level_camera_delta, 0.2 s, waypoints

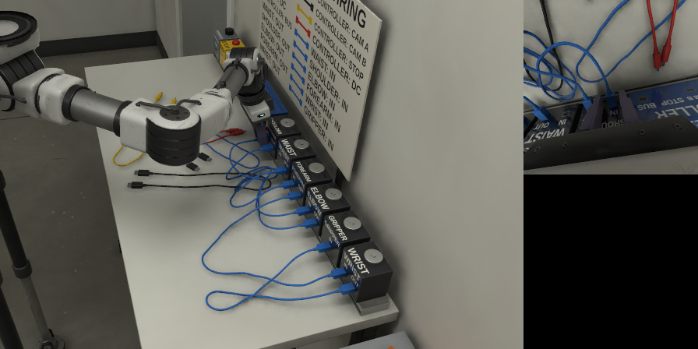R 44 842 1168, 22 97 7, -32 1 95, 30. Base. Camera 1696, 4 64 77, 100 -6 0

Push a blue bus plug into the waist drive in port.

R494486497500499500500 B500500500
